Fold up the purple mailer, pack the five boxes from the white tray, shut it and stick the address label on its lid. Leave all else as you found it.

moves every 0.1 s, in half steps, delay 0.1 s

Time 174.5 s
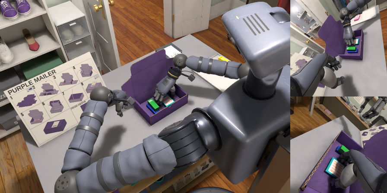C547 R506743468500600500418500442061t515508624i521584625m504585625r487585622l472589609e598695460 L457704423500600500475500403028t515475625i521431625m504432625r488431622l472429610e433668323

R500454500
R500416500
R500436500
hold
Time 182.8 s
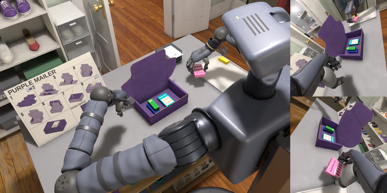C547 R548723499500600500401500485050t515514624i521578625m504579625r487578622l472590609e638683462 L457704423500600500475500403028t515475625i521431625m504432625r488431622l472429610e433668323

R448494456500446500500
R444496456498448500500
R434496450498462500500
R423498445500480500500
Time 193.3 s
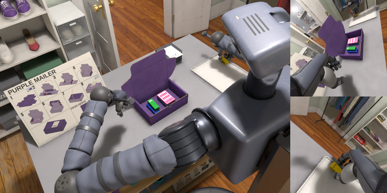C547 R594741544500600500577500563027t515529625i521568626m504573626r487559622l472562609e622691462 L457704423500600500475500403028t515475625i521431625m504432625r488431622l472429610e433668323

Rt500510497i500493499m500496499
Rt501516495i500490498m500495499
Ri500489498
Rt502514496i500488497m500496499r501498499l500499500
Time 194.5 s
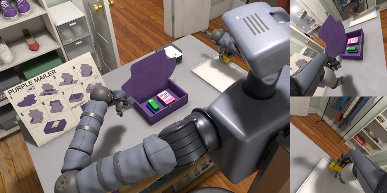C547 R593734544500600500577500564020t515532624i522567626m504567625r488564621l472565609e623690463 L457704423500600500475500403028t515475625i521431625m504432625r488431622l472429610e433668323

R452440453500458500500e541492494
R436468438498450500500
R429486431498448500500
R427494429500448500500
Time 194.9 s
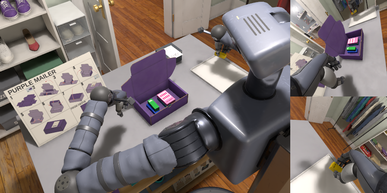C547 R582723533500600500553500585020t515532624i522567626m504567625r488564621l472565609e630689462 L457704423500600500475500403028t515475625i521431625m504432625r488431622l472429610e433668323

R425496429500448500500
R427496429498448502500e511504493
R428496427498448502500e507502495
R427494429500448500500t504514496i498487496m501499499e501504496
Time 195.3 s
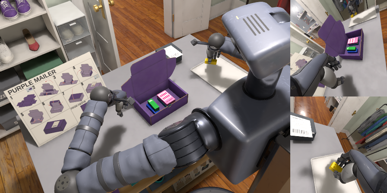C547 R566722518500600500516500599020t515532624i522567626m504567625r488564621l472565609e634691459 L457704423500600500475500403028t515475625i521431625m504432625r488431622l472429610e433668323

R425494429498448500500e494506499
R427494429498448502500e490506501
R425494429500448502500e486504502
R427494429500448500500
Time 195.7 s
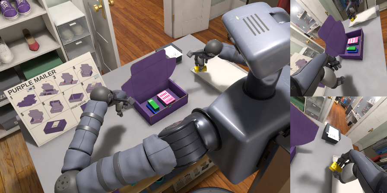C547 R550720502500600500476500597020t516532624i520567626m505566624r488563621l472565609e633692458 L457704423500600500474500403028t515475625i521431625m504432625r488431622l472429610e433668323

R427494431498450500500
R422496434498460502500
R418496436500472502500
R414500439500486500500
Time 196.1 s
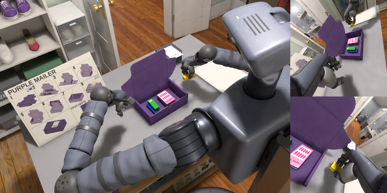C547 R533719487500600500446500584020t516532624i520567626m505566624r488563621l472565609e625694459 L457704423500600500475500403028t515475625i521431625m504432625r488431622l472429610e433668323

R411502445r499500500
R409504447
R415510447e415510490
R433534458500500502500
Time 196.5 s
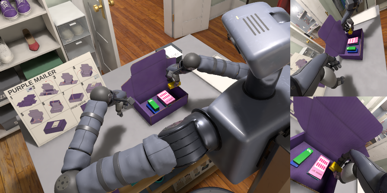C547 R513720475500600500443500582020t516532624i520567626m505566624r487563621l472565609e606698458 L457704423500600500475500403028t515475625i521431625m504432625r488431622l472429610e433668323

R453558473
R478554487
R495536495
R502516500
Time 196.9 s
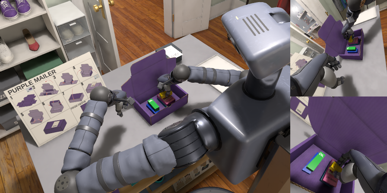C547 R504730470500600500443500582020t516532624i520567626m505566624r487563621l472565609e597701454 L457704423500600500474500403028t515475625i521431625m504432625r488431622l472429610e433668323

hold
hold
hold
Rt501507498i500494498
Rt499500500i500499500
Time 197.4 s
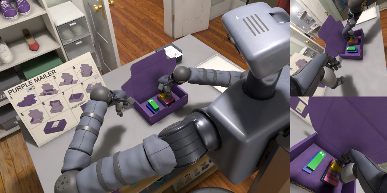C547 R504732470500600500443500582020t516532624i520567626m505566624r487563621l472565609e598702454 L457704423500600500475500403028t515475625i521431625m504432625r488431622l472429610e433668323

Rt500498500i500501500m500502500r500502500l500502500
Rt500497500i500503500m500503500r500503500l500503500
Rt501497500i500504500m500505500r500505500l500505500
Rt501497500m500503500l500504500
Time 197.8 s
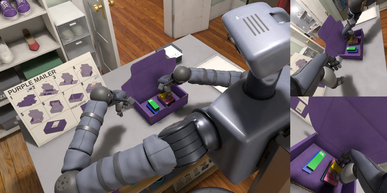C547 R504732470500600500443500582025t515529624i520570626m505569624r487565621l472567609e598702454 L457704423500600500475500403028t515475625i521431625m504432625r488431622l472429610e433668323

Rt500495500i500501500m500500501r500504500l500506500
Rm500499501
Ri500499500r500502501
Rt500498500m499500500
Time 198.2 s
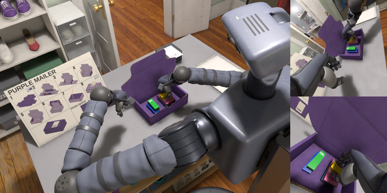C547 R504732470500600500443500582032t515524624i521572626m505570625r487570621l472573609e598702454 L457704423500600500475500403028t515475625i521431625m504432625r488431622l472429610e433668323

Rm499501500
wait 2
R500466500500492500500 L488472529500480500500t500508500i500492500m500491500r500492500l500492500
R502436500500480500500 L475444559502462500500t500509500i500491500r500491500l500491500
R511442506500464500500 L472434571502454500500
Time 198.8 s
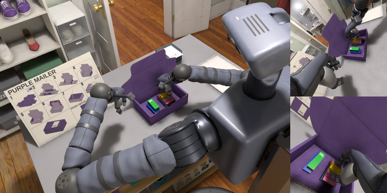C547 R504726469499600500439500579033t515523624i520571626m504571625r487571622l472573609e598701455 L455700427500600500484500401036t515479625i521427625m504427625r488426622l472425610e433669326

R521466509500450500500 L474436573502454500500
R529482512500442500500 L489440577502454500500
R535490513500440500500e563466527 L507448580500454502500
R536496515498442500500 L529460581500454502500
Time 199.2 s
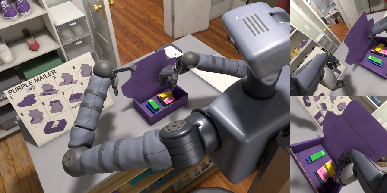C547 R509720471500600500414500550033t515523624i521571626m504571625r487571622l472573609e606695461 L451687444500600501519501402046t515484625i521422625m504423625r488422622l472420610e433671346

R536500515498442500500 L547474581502454502500
R536502515498440500500 L560486577502456502500
R536500515500442502500 L569492570502460502500
R536498515500442502500 L576498565502476500500
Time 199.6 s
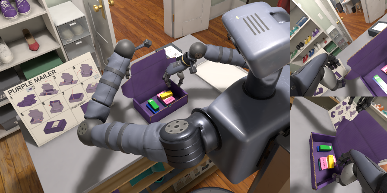C547 R517719474501600500400500508033t515523624i521571626m504571625r487571622l472573609e617688465 L462681461499600502551502414046t515484625i521422625m504423625r488422622l472420610e439671372

R536500515498442500500 L580504560
R536500515498442500500 L581506556
R535504513500442500500 L576508551500500502500
R529522510500450500500 L546504533
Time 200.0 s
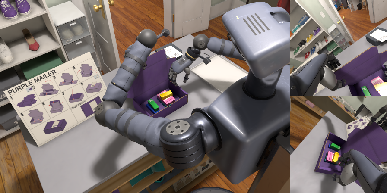C547 R525719478500600500407500464033t515523624i521571626m504571625r487571622l472573609e621684467 L479682474499600502557502418046t515484625i521422625m504423625r488422622l472420610e451670391

R521538509500460500500 L515500510
R510538503500478498500 L500500498
R502526498 Le494494497
R500520498
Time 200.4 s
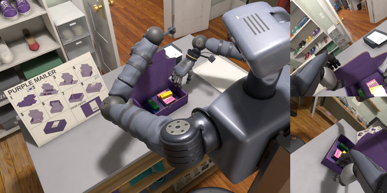C547 R529726479500600500418500443033t515523624i521570625m504571625r487571622l472573609e619684467 L483683477498600502557503418046t515484625i521422625m504423625r488422622l472420610e456670396

R504524501500500500500i501501500
R504524501i501502500
hold
Ri501503501
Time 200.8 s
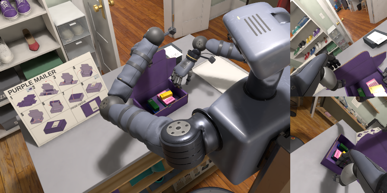C547 R528726479498600499418498443032t515523624i521569624m504570624r487571622l472573609e619685467 L484682476498600502557503418046t515484625i521422625m504423625r488422622l472420610e455669396

Rm500501501
Ri501504502
Ri501505502m500501502
Rm500501502 L499500506
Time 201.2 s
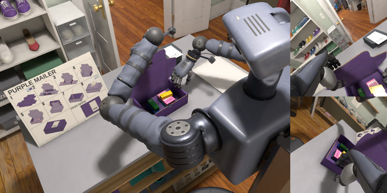C547 R528726479498600499418498443032t515523624i521569625m504570625r487571622l472573609e619685467 L484682476498600502557503418046t515484625i521422625m504423625r488422622l472420610e455669396

hold
Ri501506502m500501501 L497502506
Rm500502501
hold
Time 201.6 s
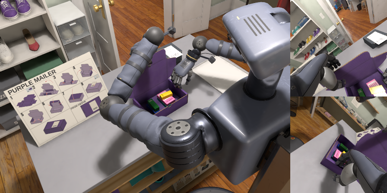C547 R528727479498600499418498443033t515523624i522572626m504570624r487571622l472573609e619685467 L483682477498600502557503418046t515484625i521422625m504423625r488422622l472420610e455669396

Ri499498499
Ri499497499m500503503 L499500504498500498500t500494500i500505500m500505500r500506500l500503500
R506520503501500494500i499497499m500503504 L499500506495500495500
L499500506495500495500t500494500i500505500m500505500r500506500
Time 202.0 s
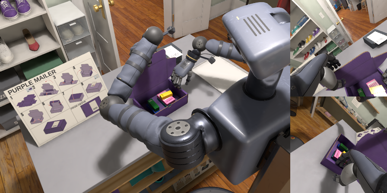C547 R528727479498600500418498443033t515523624i521572626m504570624r487571622l472573609e619685466 L483682477499600501557501418041t515481625i521425625m504425625r488425622l472422610e455669396

Ri500498499 Lt500495500i500505500m500505500r500506500l500503500
Rm500504504 Lt500496500i500505500m500505500r500506500
Lt500496500i500505500m500505500r500506500l500503500
Rm499505504 Lt500496500i500505500m500505500r500506499l500504500
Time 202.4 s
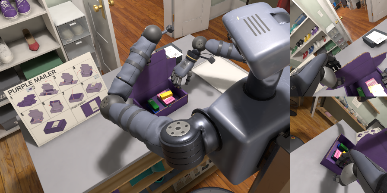C547 R528727479498600500418498442032t515523624i521570625m504569624r487571622l472573609e619685467 L483682477501600500557499418029t515475625i521431625m504431625r488432622l472425610e456668397

Lt500495500i500505500m500505500r500506500
Rm499506504 Lt500495500i500505500m500505500r500506500l500504500
Lt500495500i500505500m500505500r500505500l500505500
R506522503 Lt499495500i500505500m500505500r500506500l500505500
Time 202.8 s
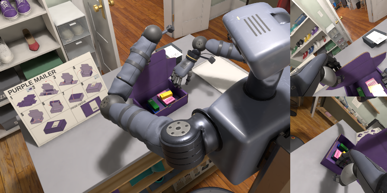C547 R528726479498600500418498442032t515523624i521570625m504570625r487571622l472573609e619685467 L483682477501600500557499418017t516470625i521437625m504437625r488440622l472429610e456668397

Rm500506504 Lt499495500i500505500m500505500r500506500l500506500
Rm500507504 Lt500495500i500505500m500505500r500505500l500506500
Lt500495500i500505500m500505500r500505500l500507499
Lt500495500i500506500m500505500l500507499
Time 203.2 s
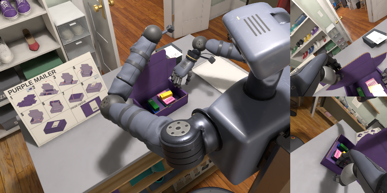C547 R528726479498600500418498442032t515523624i521570625m504570625r487571622l472573609e619685467 L483682477501600500557499418005t515464625i521443626m504444626r488446622l472437610e456668397

Lt500494500i500506500m500505500r500501499l500506500
Lt500495498i500502499m500501499r500502499l500508500
Rm499507504 Lt501489495i500504497m500501498r500503499
Lt502483492i499507495m500503497r500503499
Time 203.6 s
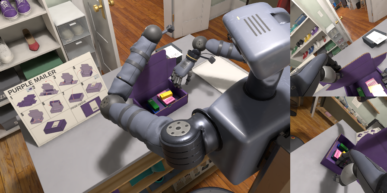C547 R528726479498600500418498442032t515523624i521570625m504570625r487571622l472573609e619685467 L483682477501600500557499418000t515462625i521448626m504447626r487447622l472446609e456668397

Rm499508504 L497506506
Rm499508505 Lt502483494i499508497m500504499r501503499l501501500
hold
hold
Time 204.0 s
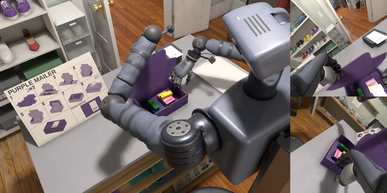C547 R528726479498600500418498442032t515523624i521570625m504570625r487571622l472573609e619685467 L483682477501600500557499418000t515461624i521447625m504447625r487447622l472447609e456668397

Lm500504498r500504498
Rm500509504 L497504504
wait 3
L507506491516498512500
L515508478535498525500
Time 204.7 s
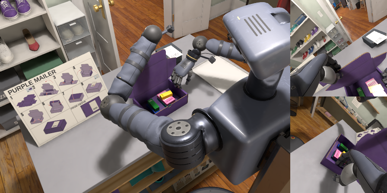C547 R528726479497600500418498442032t515523624i521570625m504571626r487571622l472573609e619685467 L483682477500600501557501418000t515461624i521448625m504447625r487448622l472448609e456668397

Rm499509503 L520512473540498530500
R504524501 L518516472540498530500i500507497r501503499l500502499
L518522474540500528500
L515528478540500528500
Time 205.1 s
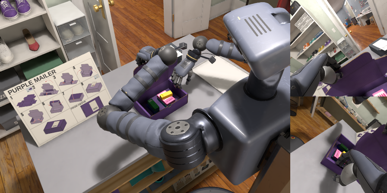C547 R528726479497600500418498443033t515523624i521570625m504571625r487571622l472573609e619685467 L487683472478592532553539424000t515461624i521448625m504447625r487447622l472446610e452675390

L513532482540498528500e496530471
L510538487540498528500e497528475
L505544491540498528500e503532476
Rm501508503 L503548494539498528500e507536477
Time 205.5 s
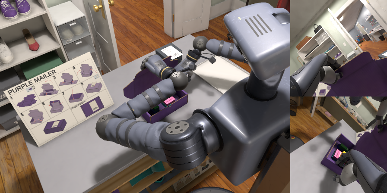C547 R529726479497600500418498443033t515523624i521570625m503571625r487571622l472573609e619685467 L490685467460570558540571442000t515460624i522447625m504447625r487446622l472445610e451680384

L500550498539498528500e511534481
L500548500540498528500e514532488
Ri500500501m500507504 L500544500540500528500t502484494i499509496l500501500e517530492
Rm500507504 L498542502540500528500
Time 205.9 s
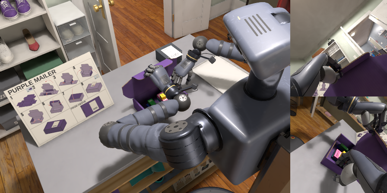C547 R528726479498600500418498443033t515523624i521570625m504572625r487571622l472573609e619685467 L491691466447539575522592468000t515460624i522446625m504446625r487447622l472448609e453687380

L495540505539500526500e525538491
L495538507531500523500e527538492
L493534509518500513500
Ri500500499 L492530511
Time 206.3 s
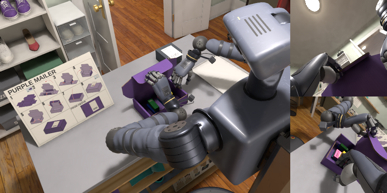C547 R528726479497600500418498443033t515523624i521571626m504571625r487571622l472573609e619685467 L491696467443508582504600494000t515460624i522446625m504446625r487447622l472449609e457694379

Rm500507504 L493522509
L495516507
hold
Lt501484494m501508497l501501500
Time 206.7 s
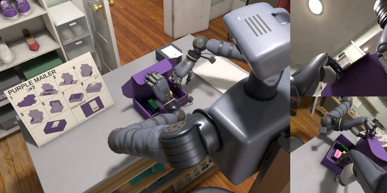C547 R528726479497600500418498443033t515523624i521570625m504571625r487571622l472573609e619685467 L490698467442505582503600496000t515460624i522445625m504444626r487446623l472449609e459695379

Rt500502500i500498500m500501502r500498500l500498500 Lt501488495i499508497m501506497r500503499
Rt500504499i500499500m500500501 Lt500496499i500503499m500502499r500501500l500500499
Rt500510498i500497499m500497499 Lt500501500i500499500m500499500r500499500l499499500
Rt501515496i500494499m500496499 Lt500502500i500498500m500498500r500498500l499497500
Rt501514497i500493499m500496500 Lt500503500i500498500m500497500r500497499l499495501
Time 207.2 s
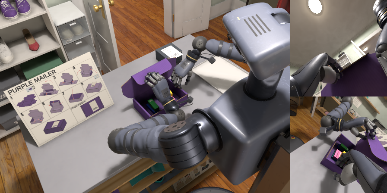C547 R528727479498600500418498442025t515529623i521568624m504570624r487569622l472572609e619685467 L490699467442506582503600496004t515461624i522442626m504442626r487444623l472449609e459695379

Rr500497500l500496500 Lt500504500i500498500m500497500r500496500l500495500
Rt500502500i500496500 Lt500512500i500489499m500491499r500488499l500488500
Rt499485504i500503501m500501502r500501500l501500500 L497506504498500500500t500511500i499488499m500489499r500488498l500485500
Li499490498m500490498r501490498
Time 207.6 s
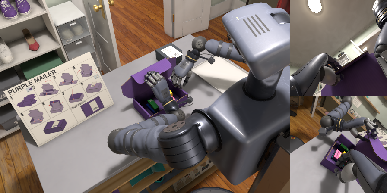C547 R528727478498600500418498442012t516540621i521566625m504568623r487566622l472568609e619685467 L490699467443506582504600495020t515469624i522434626m504434626r487435623l472439609e459695379

Rm500501503 Lt500504500i498495498r501494498l500493500
Ri500503501l500501500 Li499499499r501497499
Li499501500m500501500r501500499l501498500
L502500500i500503500m500503500r500503500
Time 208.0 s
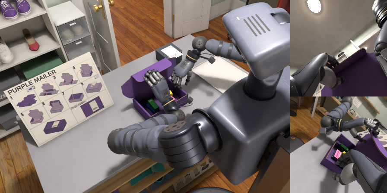C547 R528727479498600500418498442029t515525625i521569625m504569624r487569622l473571609e619685467 L490699467443507582504600495034t515475624i521426624m504426624r488426621l472428609e459695379

Rm501500503 L514484474i500504500m500504500r500504501e495510479
R508514503 L518470444498502498500i500505500m500505500r499504501l500501500e486514456
R518478505 L491474432495504489500i500504500r500504501
R527444508499504496500i500499500 L458484438489510478500i500502501
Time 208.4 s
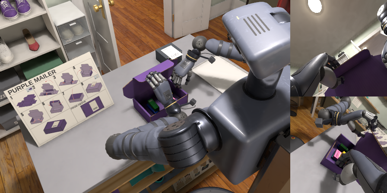C547 R529726479499600500418499442030t515525625i521570626m504570626r487569622l473571609e619685467 L492695459444509582506600493030t515475624i520430625m504430625r488430621l473428609e457697374

R532436517490520501500m500499500 L441490445481516465500r500501500
R537458521480536501500m499499499 L438492451473522452500e428442409
R539476526471546502500m499500498 L438494453469526445500m500501501e429422403
R536482529467550503500 L437494457470526443500e436408394
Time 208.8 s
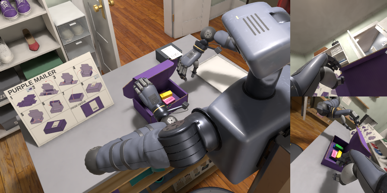C547 R536715482497599489409493459029t515525625i521569626m504568627r487569622l473571609e627681467 L480694448463538585532591473029t515475624i521430626m504431625r488431622l473429609e443689356

R527482534467552505500 L437494461470524443500e448396386
R515480536467552505500 L434496468469524445500
R501478536467552505500 L431500490467524445500
R487478533469552504500 L431504515467524445500
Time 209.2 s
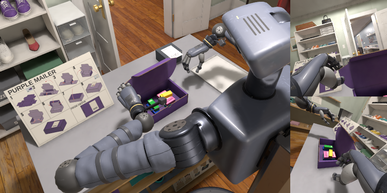C547 R541710489485593468401484501029t515525625i521569626m504569625r487569622l473571609e636681464 L467695440500566575558561446029t515475624i520431626m504431626r488431622l473429609e432667331

R484482528473544502500 L443502530474522452500
R485488522477536503500 L456500536479518461500
R485490518481534503500e508496499 L463504535479516465500
R488490514485526504500e508494499 L472502528484512471500
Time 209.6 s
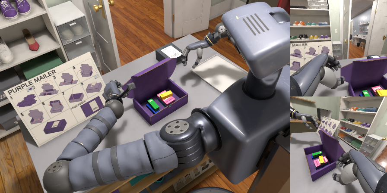C547 R537706494470585457407485535029t515525625i521569626m504569625r487569622l473571609e638681463 L457696446536573559563527428029t515475624i520431626m504431626r488431622l473429609e430654324

R493492509490518503500 L481500522489508480500
R495494507492516501500 L486502516490508484500
R495496507492514501500 L486502516492508485500
R495496507490514503500 L486504516492506485500e494464529
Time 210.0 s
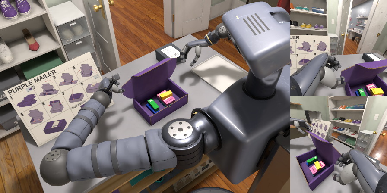C547 R535704497462581455414487549029t515525625i521569626m504569625r487569622l473571609e639680463 L453696450551571549561511421029t515475624i520431626m504431626r488431622l473429609e429649329

R493494507490514503500e502502498 L484504516490506484500e496464530
R493494507492514501500 L482500516490506484500
R490490513486526502500 L488500510493504489500
R483484520475542503500
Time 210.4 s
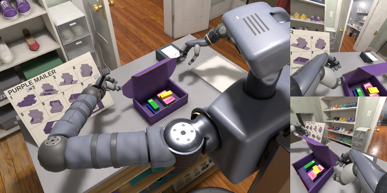C547 R533703498456577454421491560029t515525625i521569626m504569625r487569622l473571609e639681463 L450696454561567542558499418029t515475624i520431626m504431626r488431622l473429609e428642336

R474476529473542504500
R464468537479534503500
R469474532488522502500
R484488514496510501500
